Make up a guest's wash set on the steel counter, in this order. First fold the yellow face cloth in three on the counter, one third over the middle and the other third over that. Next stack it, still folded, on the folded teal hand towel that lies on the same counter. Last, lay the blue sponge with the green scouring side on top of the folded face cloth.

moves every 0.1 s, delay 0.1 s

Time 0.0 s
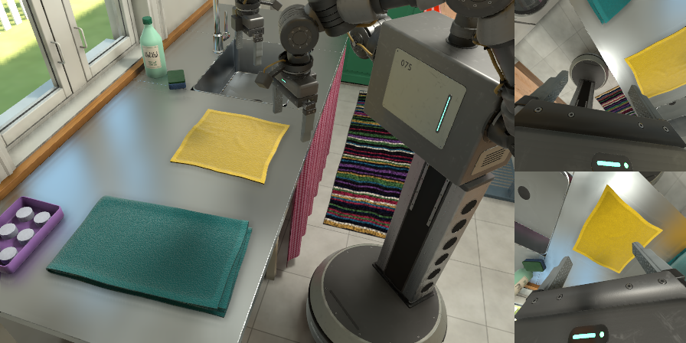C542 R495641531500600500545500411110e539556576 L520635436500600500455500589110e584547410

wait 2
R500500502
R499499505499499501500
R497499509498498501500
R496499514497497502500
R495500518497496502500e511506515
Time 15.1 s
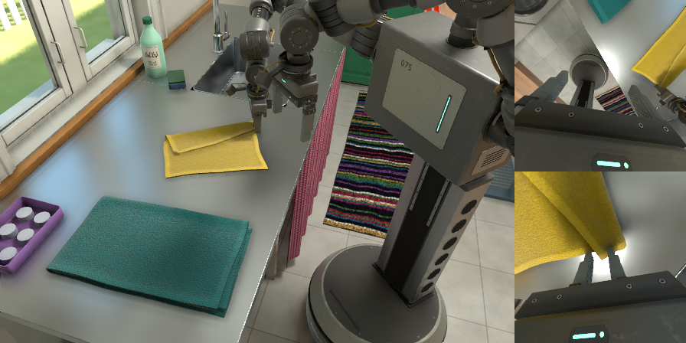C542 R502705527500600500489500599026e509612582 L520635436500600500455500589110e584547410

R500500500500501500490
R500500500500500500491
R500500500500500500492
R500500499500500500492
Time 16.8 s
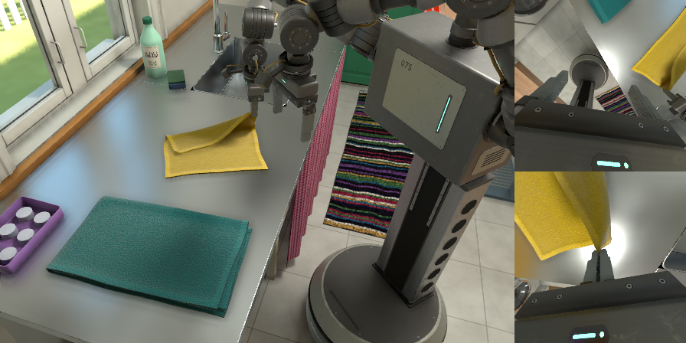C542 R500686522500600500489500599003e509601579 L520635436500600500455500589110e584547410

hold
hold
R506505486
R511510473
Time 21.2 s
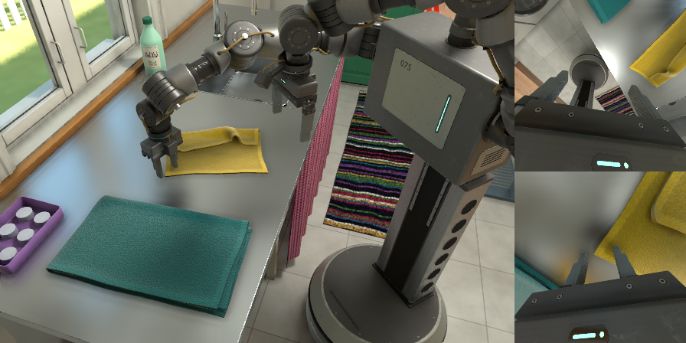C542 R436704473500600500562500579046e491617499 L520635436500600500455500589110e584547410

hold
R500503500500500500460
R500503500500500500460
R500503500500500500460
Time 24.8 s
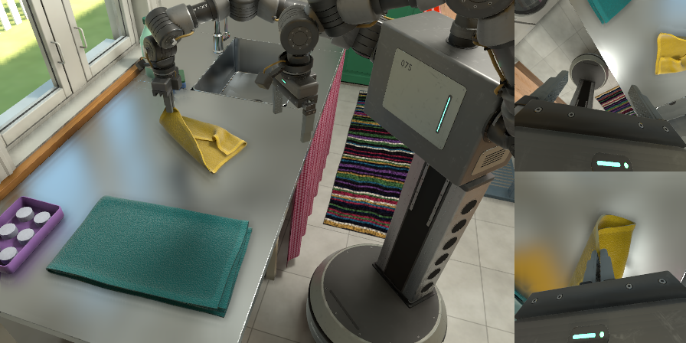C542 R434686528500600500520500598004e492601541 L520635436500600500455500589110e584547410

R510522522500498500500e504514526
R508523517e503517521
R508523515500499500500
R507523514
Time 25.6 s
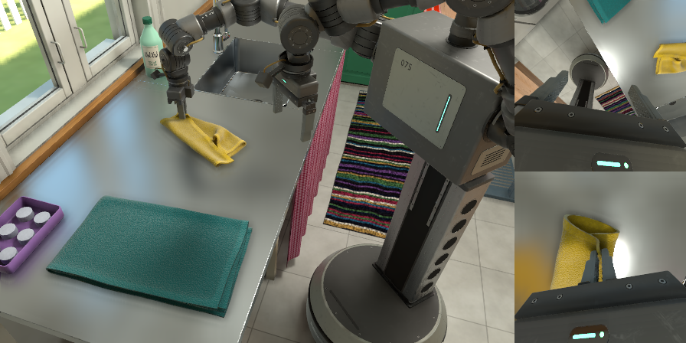C542 R439701540500600500517500598014e495611557 L520635436500600500455500589110e584547410

hold
hold
R500499502
R498494511
R497486518500502500500
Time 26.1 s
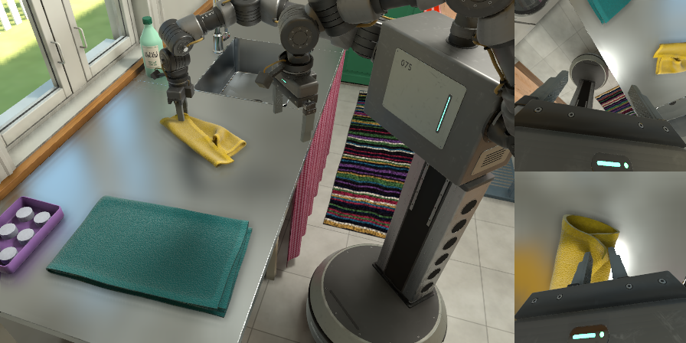C542 R439701541500600500517500599030e495611558 L520635436500600500455500589110e584547410

R501472511500505500500
R509462495500508500500
R521466474500510500500
R531478460500511500500
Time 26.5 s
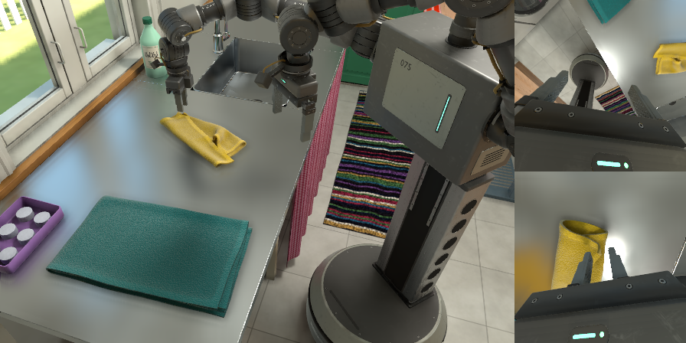C542 R439693544500600500523500597030e496607560 L520635436500600500455500589110e584547410

R536489452500511500500e506489508
R537494451500510500505e502488499
R537497452500510499500e500490495
R538499450500509499519e497492489
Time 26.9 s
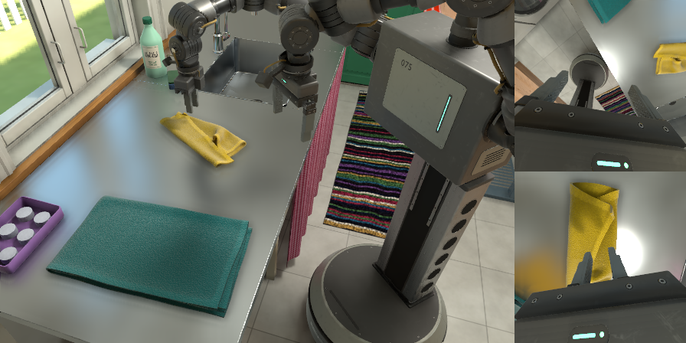C542 R453686526499600500537500593032e499601563 L520635436500600500455500589110e584547410

R539501449500509499500e495494485
R539503449500509500513e493496480
R538505451499509500500e492499478
R537506452499509499509e491497473
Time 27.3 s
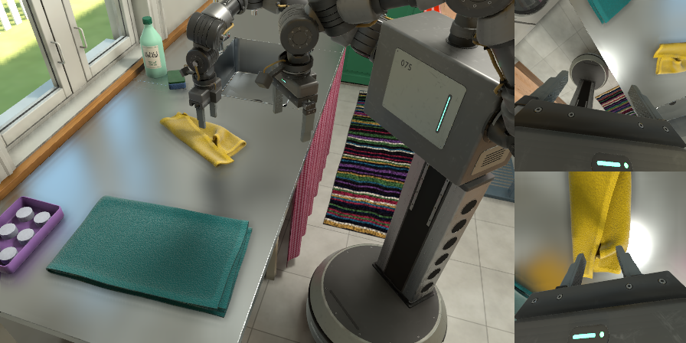C542 R466686510499600501547500588061e497600558 L520635436500600500455500589110e584547410

R532506458499508499500e492495472
R526505465500506499500
R516503479
hold
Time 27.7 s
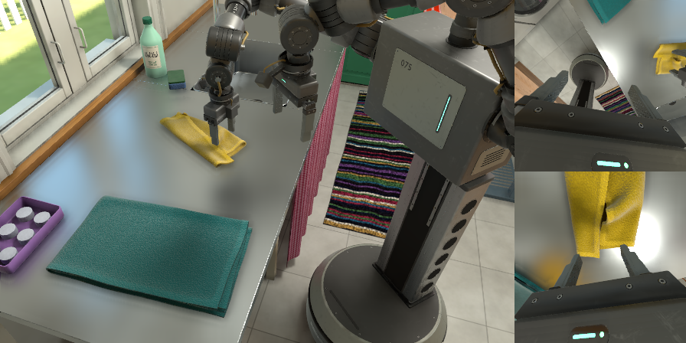C542 R479689492500600500556500583070e494598546 L520635436500600500455500589110e584547410

hold
hold
hold
R501508495500499500482
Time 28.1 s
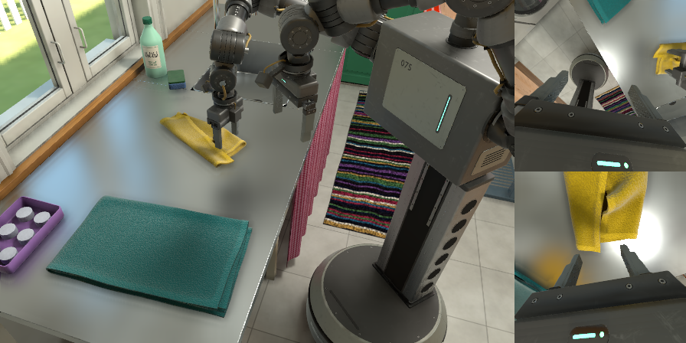C542 R480689492500600500556500583070e494598546 L520635436500600500455500589110e584547410

R502516490500498500464
R502522488
R501522489500498500462
R501522492500498500500
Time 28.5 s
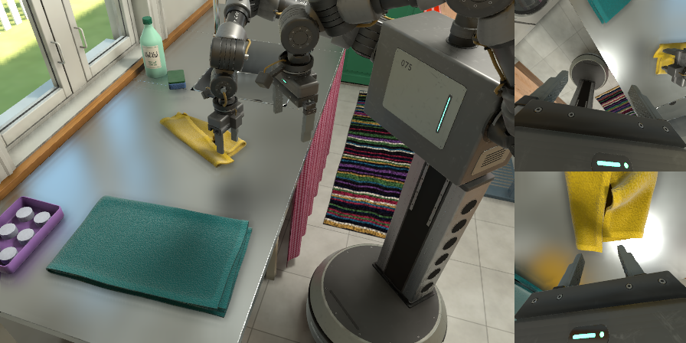C542 R480693489500600500555500584054e492601543 L520635436500600500455500589110e584547410

R501520494
R501519497
R501517499
R501512500
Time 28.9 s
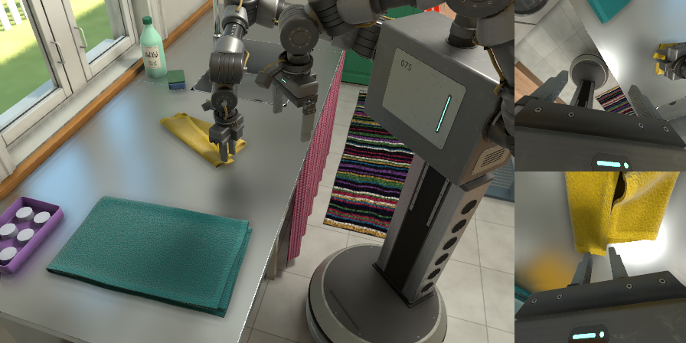C542 R480701486500600500554499584030e491606540 L520635436500600500455500589110e584547410

hold
hold
hold
R500500500500500500490
R500500500500500500490
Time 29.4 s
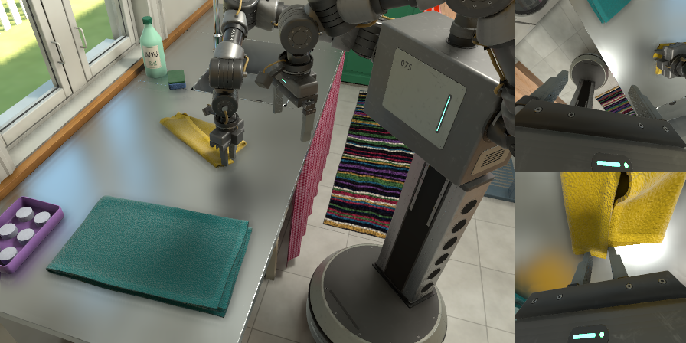C542 R481704486500600500554500584030e490608540 L520635436500600500455500589110e584547410

R500500500500500500490
R500500500500500500490
R500500500500500500490
R500500500500500500490
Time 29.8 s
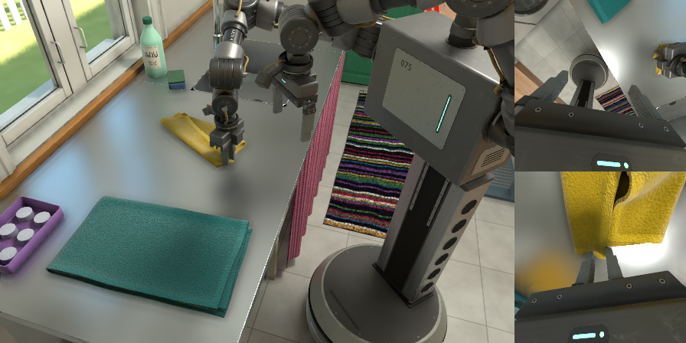C542 R480704486500600500554500584014e490608540 L520635436500600500455500589110e584547410

R500500500500500500495
R500500500500500500495
R500500500500500500495
hold
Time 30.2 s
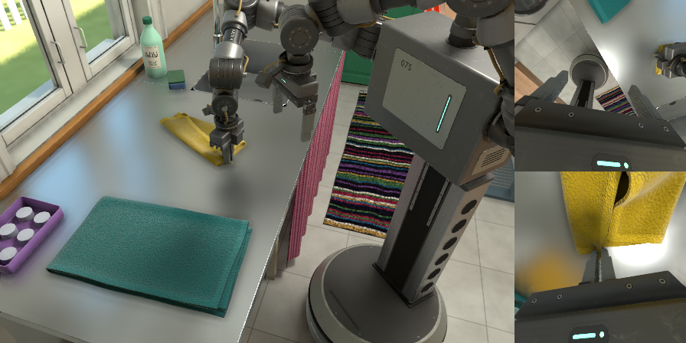C542 R480705486500600500554500584005e490608540 L520635436500600500455500589110e584547410

hold
hold
R500500500500500500490
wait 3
R502493504
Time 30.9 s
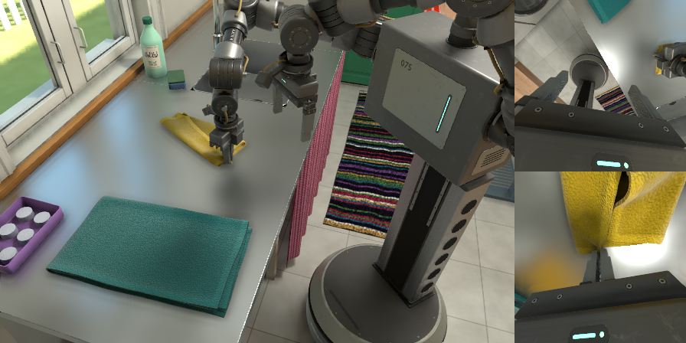C542 R480705486500600500554500584004e490608540 L520635436500600500455500589110e584547410

R504481512
R506469519e509478524
R508462524
R508463524
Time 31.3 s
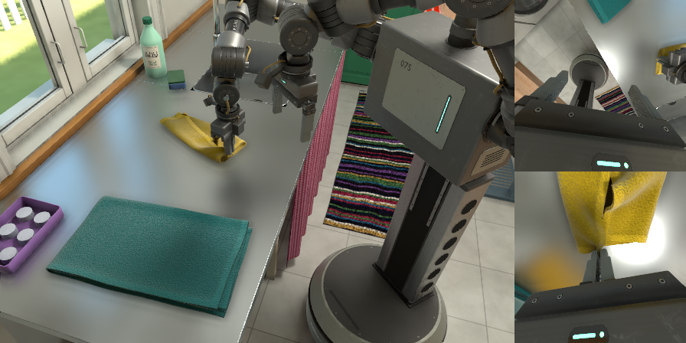C542 R482695492500600500554500584004e493602547 L520635436500600500455500589110e584547410

R507467520
R504478513
R502489506
R501497502
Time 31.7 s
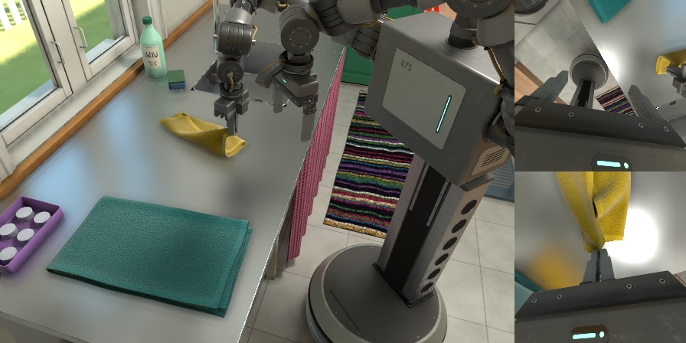C542 R484686498500600500554500584004e496598554 L520634436500600500455500589110e584547410

hold
hold
R511508509
R521517518
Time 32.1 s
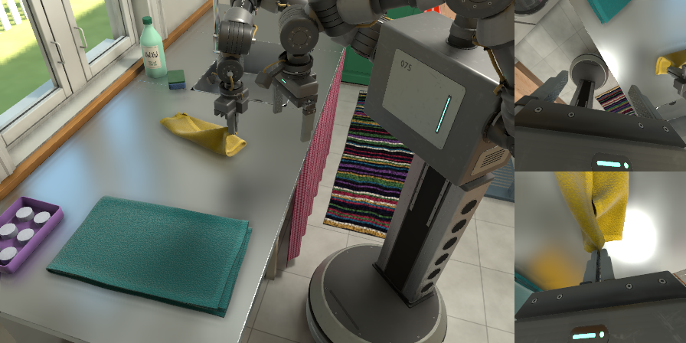C542 R485686499500600500554500584004e497598555 L520635436500600500455500589110e584547410

R524526521
R520529517
R515529511e499516508
R512527508500500500526e499514505
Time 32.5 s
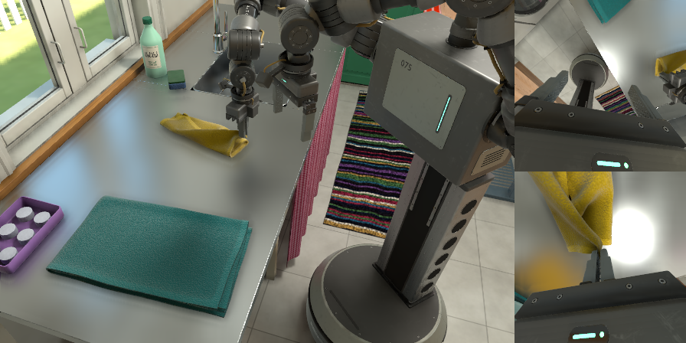C542 R492695505500600500554500584004e497603560 L520634436500600500455500589110e584547410

R508518504
hold
hold
R502499500
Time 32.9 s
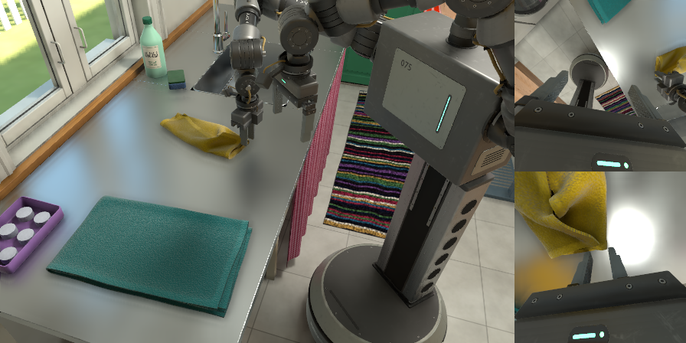C542 R495701507500600500554500584030e497607561 L520635436500600500455500589110e584547410

R509496502
R517491504500502500500
R517482504499508500500
R511475502499515501500
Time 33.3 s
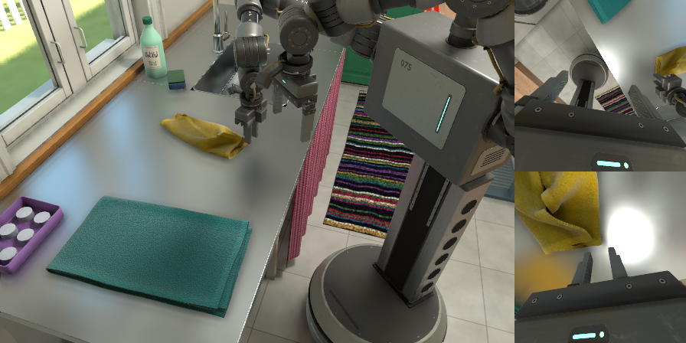C542 R499699508500600500555500584030e498606563 L520635436500600500455500589110e584547410

R502473500499519501500
R496476498500520501500
R492483497500521500500
R492489497500521501500e501491498
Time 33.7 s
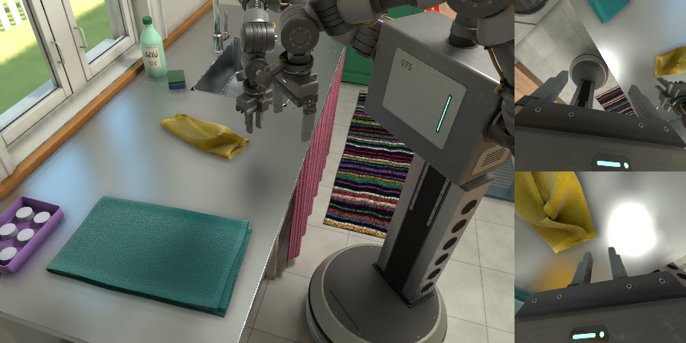C542 R499690508498600499573502568030e500601565 L520635436500600500455500589110e584547410

R492493497499521501500e501493498
R492494497499520501500
R491496497499520501500
R489496497500520501500
